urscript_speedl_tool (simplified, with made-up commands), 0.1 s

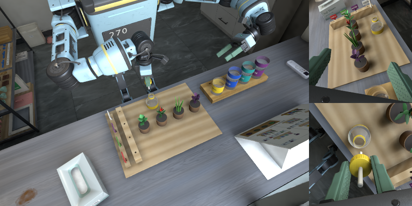R -76 638 586, 0 100 0, 7 0 -100, 32. L 270 570 654, -81 48 -35, -7 51 86, 90. Base. Camera 841, -6 81 58, 100 7 0

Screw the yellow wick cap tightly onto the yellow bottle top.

right: speedl(in_tool([0.001, -0.006, 0.091, 0.03, 0.02, -0.02]), a=5)
right: rq_move(192)
left: speedl(in_tool([0.005, 0.001, 0.001, 0.03, -0.01, -0.10]), a=5)
left: rq_move(46)
set_base([0.000, 0.000, 0.00])
